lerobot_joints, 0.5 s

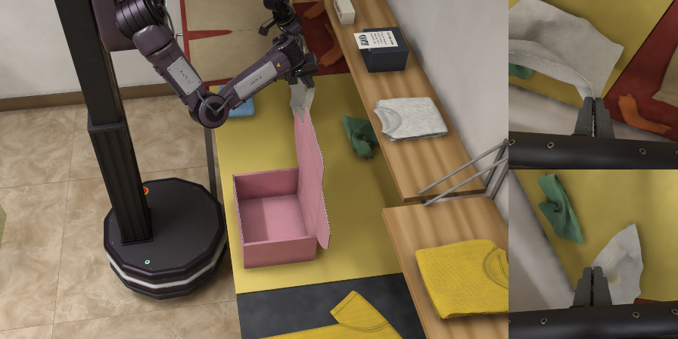R joints 27 20 -28 92 -65 -64 18, 567 -96 215, 44 13 -89, -88 23 -41, 2. L joints 75 30 -94 88 -64 -32 157, 574 108 215, 39 1 -92, -26 96 -10, 3. Torso joints 909. Base. Camera 153 -1455 1397, 11 65 -75, 98 -17 -1
{"right_j1.pos": 26.5, "right_j2.pos": 19.7, "right_j3.pos": -28.1, "right_j4.pos": 92.3, "right_j5.pos": -65.3, "right_j6.pos": -64.0, "right_j7.pos": 17.7, "right_grip.pos": 2, "left_j1.pos": 75.3, "left_j2.pos": 30.3, "left_j3.pos": -93.6, "left_j4.pos": 87.8, "left_j5.pos": -64.2, "left_j6.pos": -31.6, "left_j7.pos": 157.4, "left_grip.pos": 2, "t1.pos": 908.8, "forward.pos": 0.0, "left.pos": 0.0, "turn_left.pos": 0.0}

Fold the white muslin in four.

{"right_j1.pos": 27.6, "right_j2.pos": 15.7, "right_j3.pos": -21.3, "right_j4.pos": 95.3, "right_j5.pos": -80.6, "right_j6.pos": -68.1, "right_j7.pos": 26.8, "right_grip.pos": 0, "left_j1.pos": 77.8, "left_j2.pos": 31.6, "left_j3.pos": -90.2, "left_j4.pos": 92.4, "left_j5.pos": -70.9, "left_j6.pos": -32.1, "left_j7.pos": 163.5, "left_grip.pos": 5, "t1.pos": 908.9, "forward.pos": 0.0, "left.pos": 0.1, "turn_left.pos": 0.0}
